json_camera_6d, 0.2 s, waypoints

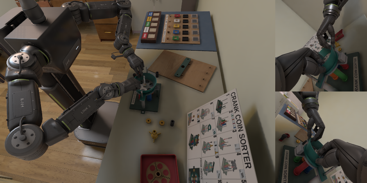R -6 -18 765, 45 33 83, 64 -76 -5, 0, tips 14 32 105, 21 43 105, 6 44 104, -8 36 47, -18 35 43. L 9 -89 816, 37 75 55, -43 -38 82, 0, tips 12 -33 105, 19 -44 105, 5 -45 105, -9 -36 47, -18 -35 42. Base. Camera 1556, -10 -59 -80
{"right": {"position": [-0.006, -0.018, 0.765], "rotation": [-0.615, -0.553, 0.562, 0.644, -0.764, -0.046], "gripper": 0.000, "thumb": [0.014, 0.032, 0.105], "index": [0.021, 0.043, 0.105], "middle": [0.006, 0.044, 0.104], "ring": [-0.008, 0.036, 0.047], "little": [-0.018, 0.035, 0.043]}, "left": {"position": [0.009, -0.089, 0.816], "rotation": [-0.824, 0.538, -0.181, -0.429, -0.382, 0.818], "gripper": 0.000, "thumb": [0.012, -0.033, 0.105], "index": [0.019, -0.044, 0.105], "middle": [0.005, -0.045, 0.105], "ring": [-0.009, -0.036, 0.047], "little": [-0.018, -0.035, 0.042]}, "base": [0.000, 0.000, 0.000]}

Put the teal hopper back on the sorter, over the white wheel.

{"right": {"position": [-0.006, -0.018, 0.765], "rotation": [-0.616, -0.553, 0.562, 0.645, -0.763, -0.044], "gripper": 0.001, "thumb": [0.014, 0.031, 0.104], "index": [0.022, 0.044, 0.104], "middle": [0.006, 0.045, 0.104], "ring": [-0.008, 0.036, 0.046], "little": [-0.018, 0.035, 0.043]}, "left": {"position": [0.009, -0.088, 0.816], "rotation": [-0.824, 0.537, -0.181, -0.429, -0.383, 0.818], "gripper": 0.000, "thumb": [0.012, -0.032, 0.105], "index": [0.018, -0.045, 0.106], "middle": [0.005, -0.047, 0.105], "ring": [-0.009, -0.036, 0.046], "little": [-0.018, -0.034, 0.043]}, "base": [0.000, 0.000, 0.000]}
